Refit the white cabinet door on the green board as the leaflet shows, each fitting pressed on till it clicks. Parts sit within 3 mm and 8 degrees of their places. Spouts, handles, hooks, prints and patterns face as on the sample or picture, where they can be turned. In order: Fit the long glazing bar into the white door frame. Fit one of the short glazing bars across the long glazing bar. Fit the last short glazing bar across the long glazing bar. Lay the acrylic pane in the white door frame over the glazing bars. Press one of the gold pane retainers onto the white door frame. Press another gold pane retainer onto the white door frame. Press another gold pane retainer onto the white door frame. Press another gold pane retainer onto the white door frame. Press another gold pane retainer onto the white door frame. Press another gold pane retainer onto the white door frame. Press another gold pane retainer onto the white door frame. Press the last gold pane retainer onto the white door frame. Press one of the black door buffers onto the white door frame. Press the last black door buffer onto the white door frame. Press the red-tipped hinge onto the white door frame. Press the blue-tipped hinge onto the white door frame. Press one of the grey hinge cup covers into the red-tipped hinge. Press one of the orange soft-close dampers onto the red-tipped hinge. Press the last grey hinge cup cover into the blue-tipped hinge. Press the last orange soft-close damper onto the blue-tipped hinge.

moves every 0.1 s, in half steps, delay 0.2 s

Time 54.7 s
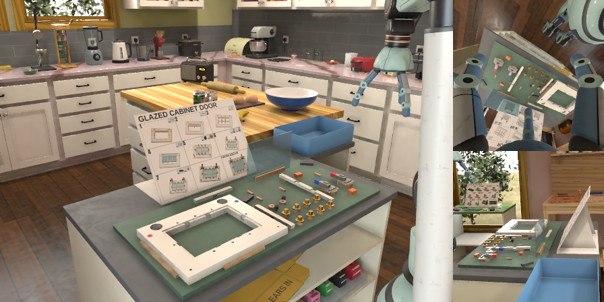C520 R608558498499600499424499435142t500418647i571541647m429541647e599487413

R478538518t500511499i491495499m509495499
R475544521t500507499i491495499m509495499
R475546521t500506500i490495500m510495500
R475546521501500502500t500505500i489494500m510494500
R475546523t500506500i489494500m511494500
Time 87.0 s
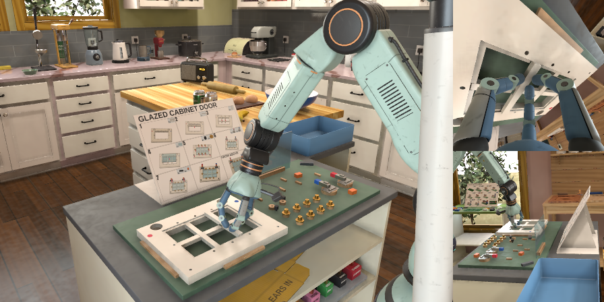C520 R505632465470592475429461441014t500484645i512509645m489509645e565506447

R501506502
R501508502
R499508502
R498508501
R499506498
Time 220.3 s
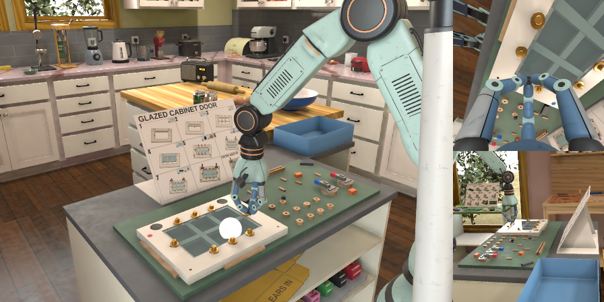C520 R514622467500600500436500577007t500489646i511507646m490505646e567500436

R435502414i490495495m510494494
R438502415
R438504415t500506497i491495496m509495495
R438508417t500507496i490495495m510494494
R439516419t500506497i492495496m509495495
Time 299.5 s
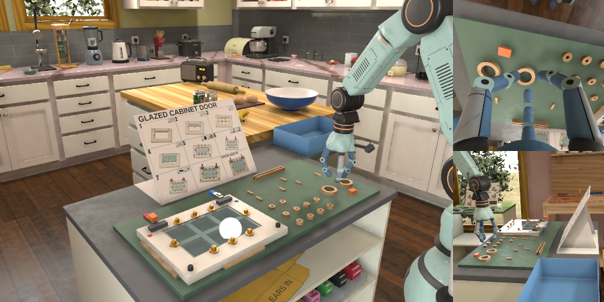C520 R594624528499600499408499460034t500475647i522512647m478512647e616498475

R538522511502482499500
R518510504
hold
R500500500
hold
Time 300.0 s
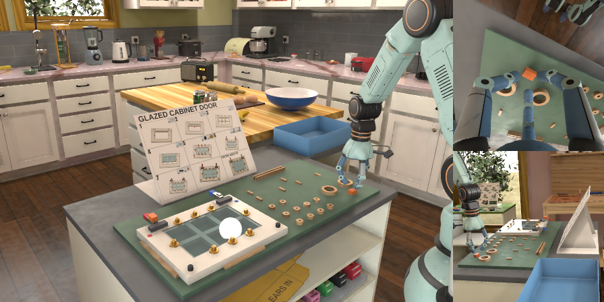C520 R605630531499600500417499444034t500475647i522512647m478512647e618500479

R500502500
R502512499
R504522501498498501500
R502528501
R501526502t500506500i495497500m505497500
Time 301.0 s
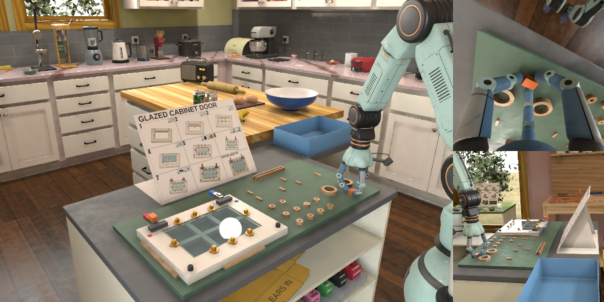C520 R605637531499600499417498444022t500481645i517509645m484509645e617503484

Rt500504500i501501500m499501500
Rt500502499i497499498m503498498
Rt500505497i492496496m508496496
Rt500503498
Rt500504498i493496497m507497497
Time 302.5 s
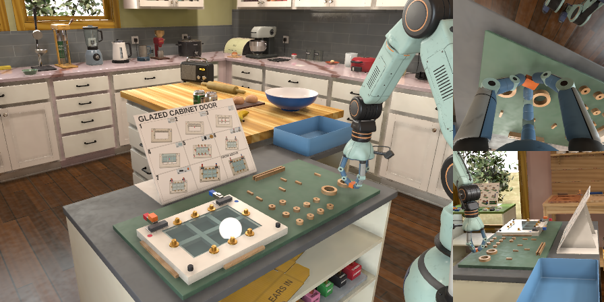C520 R604628531499600499415498448016t500485646i515507646m486508646e618499477

R407478479500534500500
R401486479500536500500
R401494479498536501500
R401498479498536501500
R401500479499538502500
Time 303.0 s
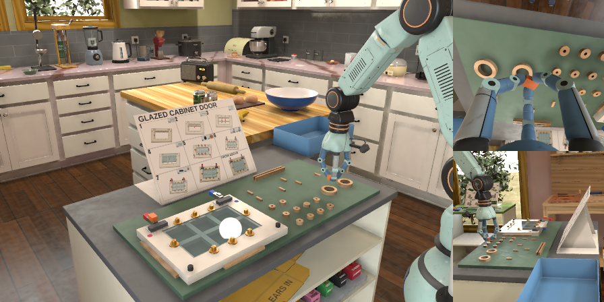C520 R581622526500600499403500477016t500485646i515507646m486508646e611499473

R401502477501538502500
R401502477501536502500i493497497m506497498
R401502477498536501500
R401500479498538501500
R401500477501538502500
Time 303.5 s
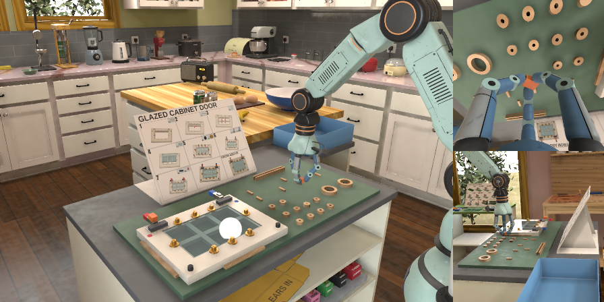C520 R554623520500600499401500511016t500485646i515507646m485507646e599504473

R403500476501536502500
R403500478501536502500
R403502478499536502500
R403502478498536501500
R401502479500538500500
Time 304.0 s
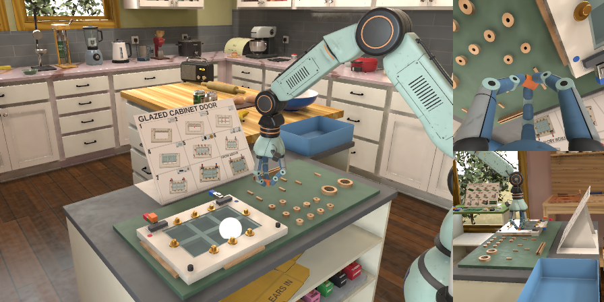C520 R527623514500600499410500544016t500485646i515507646m485507646e586512473

R403504478501536502500
R407508477501534502500
R414510480501532502500
R432508485501526502500
R456506489501518502500
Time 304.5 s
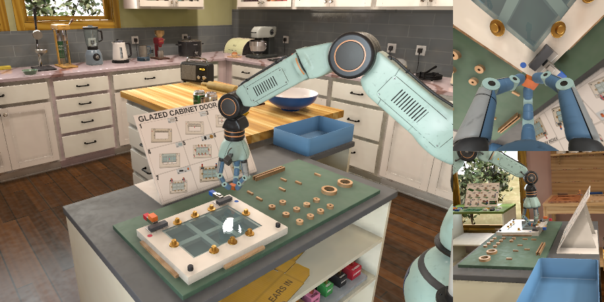C520 R502624508501600499430501571016t500485646i515507646m485507646e571525472

R480502495
R494500500
hold
hold
R502504499503502503500
R502508499505502505500
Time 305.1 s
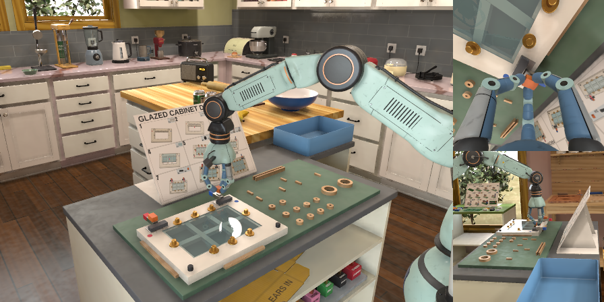C520 R496625507500600500436500576016t500485646i515507646m485507646e568530472

R502510499
R500512500
R499510502
R501508502
hold
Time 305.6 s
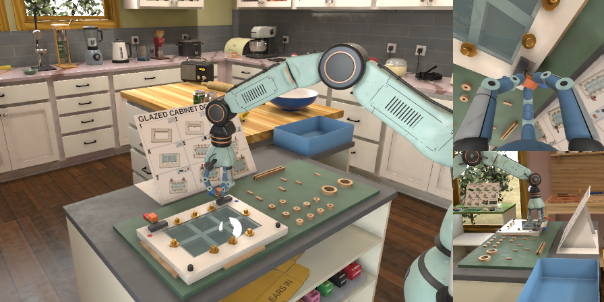C520 R496627507498600502436497577016t500485646i515507646m485507646e568529472

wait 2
Rt500501499i496498498m503498498
Rt500501500i499500500m501500500
Rt500498500i502501500m498501500
Rt500496500i504502500m496502500
Rt500496500
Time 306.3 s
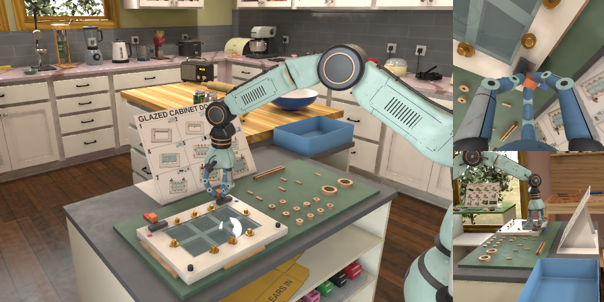C520 R496628507498600502436497577018t500484646i516508647m485508647e568529472

hold
Rt500498500i501501500m499502500
Rt500498500
Ri500501500
R500498500t500499501
Rt500499501
hold
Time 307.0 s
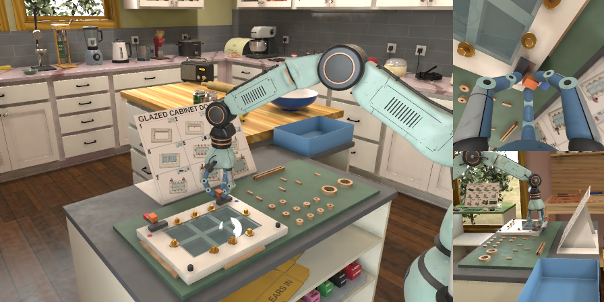C520 R496628507498600502436497577027t500479646i519510646m481511646e568529472

hold
R500488500
R500476500t500505500i496498500m504498500
R498476501498500499500
R498484501495500497500t500506500i496498500m504498500
R498494501t500506500i496498500m504498500
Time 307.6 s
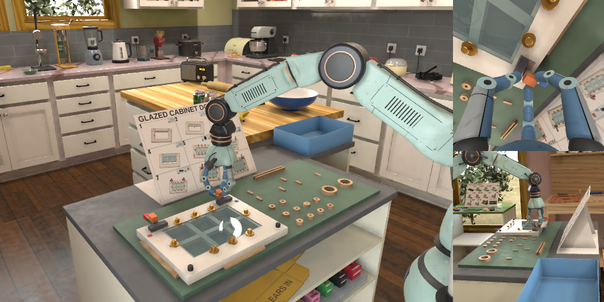C520 R496624507498600502436497577023t500481647i517510647m483510646e569528472

R498498501t500505500i496498500m504498500
R500500500499500498500t500505500i496498500m504498500
Rt500505500i496498500m504497500
R499504502t500505500i496497500m504497500
Rt500506500i496497500m504497500
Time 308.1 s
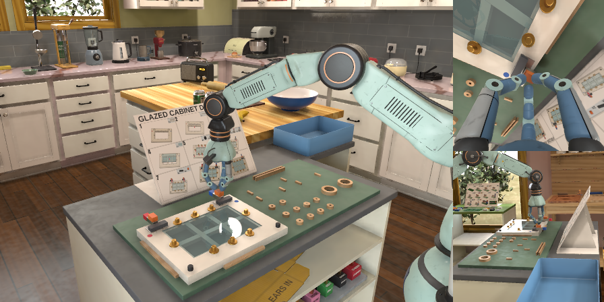C520 R496623507500600500436500577009t500489647i512507647m488507647e568529472

R498504501i495497500m505498500
R498506501i495497500m505497500
R498516501t500503498i497498498m503498498
R500522500t500506497i494496496m506496496
R500528500t500508496i492496495m508496495
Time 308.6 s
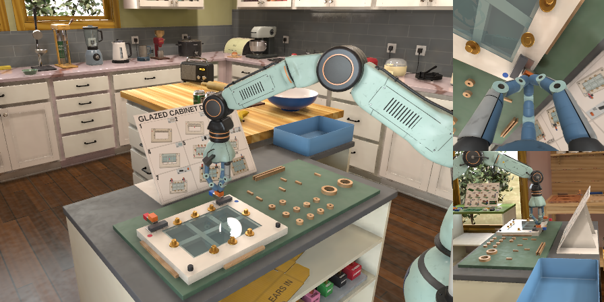C520 R495624508500600500436500577000t500493648i507504648m493504648e567530472

R501534502t500511495i487492493m512492493
R499534502t500513493i485491491m515491491
R499530502m514491491
R499518502t500507496i491494494m509494494
R499504502t500498499i500499498m500499498
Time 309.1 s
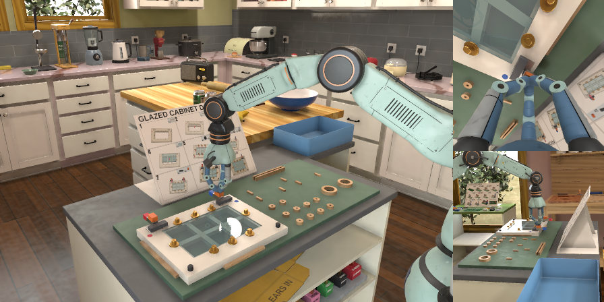C520 R495625507499600500436500577000t500495646i506505646m494504646e567530472

R499484502t500491500i506502500m494502500
R501466502i506503500m494503500
R502468499i505503501m495503501
hold
R498500501t500499500
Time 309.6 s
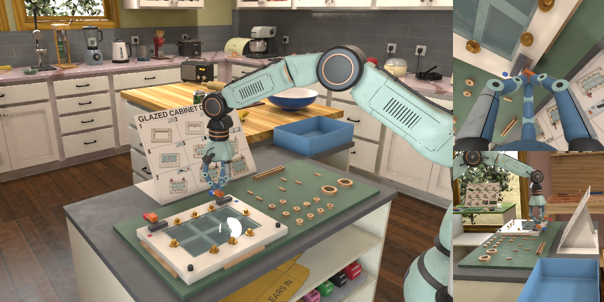C520 R495620508500600500436500577009t500487646i511506646m489506646e568528472

hold
R500498500
R500484500
R502466501t500494500i505503500m494503500
R513446503t500482500i516509500m484509500
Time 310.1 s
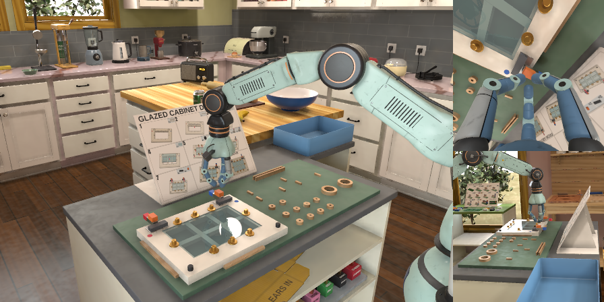C520 R495620508500600500436500577013t500486646i513507647m488507647e568528472

R525432508t500477500i522513500m478512500
R540420512t500481500i518510500
R554420515
R569430519
R583448523
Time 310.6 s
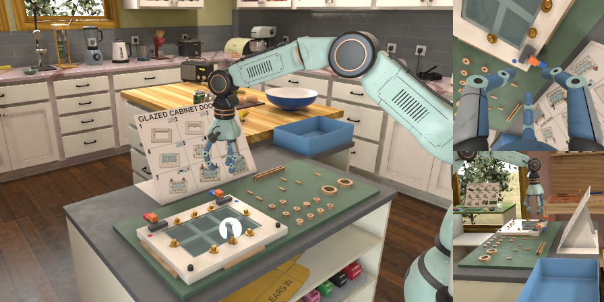C520 R502602510499600500436500577060t500462646i533519647m467518647e577517470

R592470527
R597490528
R594504527
R587508522
R565508518
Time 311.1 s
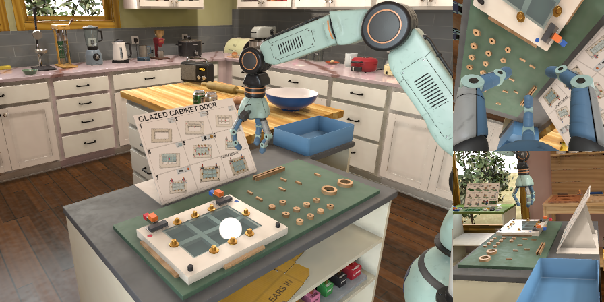C520 R525593516499600500436500577065t500460646i535520647m465520647e594504468

R540506512
R520504505
hold
hold
hold
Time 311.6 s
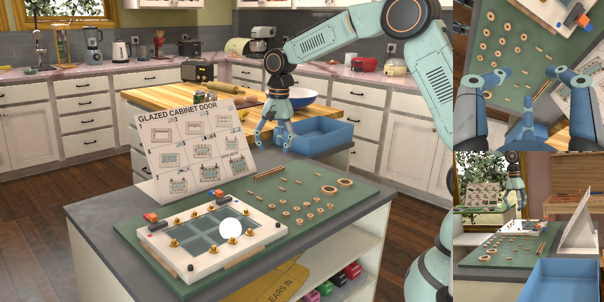C520 R538595519499600500436500577065t500460646i535520647m465520647e600501467

hold
hold
hold
hold
hold
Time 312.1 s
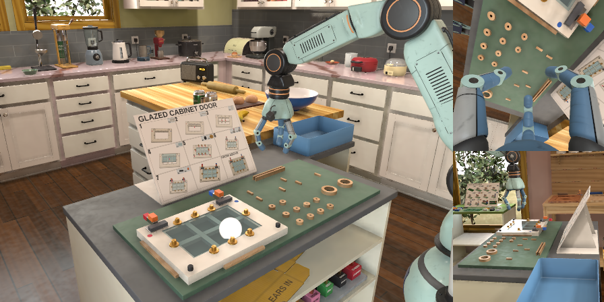C520 R538595519500600500436500577065t500460646i535520647m465520647e600501468

hold
hold
hold
hold
hold
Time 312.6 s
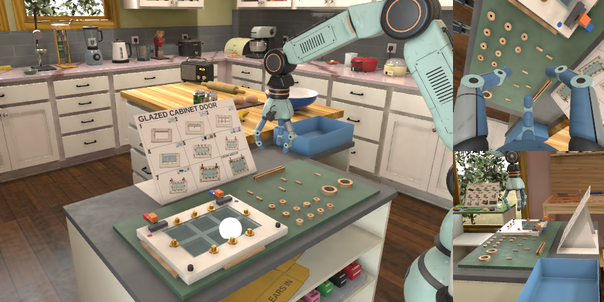C520 R538595519500600500436500577065t500460646i535520647m465520647e600501468

done
